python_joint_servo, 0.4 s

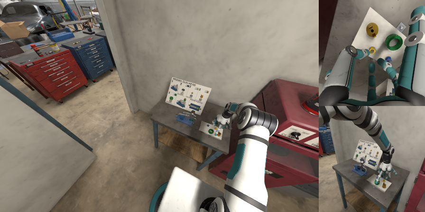R joints 1 64 68 0 48 -70, 725 -13 73, 0 0 -100, 37 93 0, 29, tips 0 -22 146, 109 -35 133, 13 19 146, -13 19 146, -109 -35 133. Torso joints 828. Base. Camera 14 224 922, 59 31 -74, 46 -89 0
arm.servo_j([0.021, 1.117, 1.178, 0.003, 0.844, -1.219])
arm.gripper.move(0.029)
arm.move_thumb(0.000, -0.022, 0.146)
arm.move_index(0.109, -0.035, 0.133)
arm.move_middle(0.013, 0.019, 0.146)
arm.move_ring(-0.013, 0.019, 0.146)
arm.move_little(-0.109, -0.035, 0.133)
torso.move(0.828)
base.move(0.000, 0.000, 0.000)

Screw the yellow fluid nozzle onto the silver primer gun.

arm.servo_j([0.020, 1.121, 1.178, 0.002, 0.840, -1.216])
arm.gripper.move(0.030)
arm.move_thumb(0.000, -0.023, 0.147)
arm.move_index(0.113, -0.037, 0.129)
arm.move_middle(0.013, 0.019, 0.147)
arm.move_ring(-0.013, 0.019, 0.147)
arm.move_little(-0.113, -0.036, 0.129)
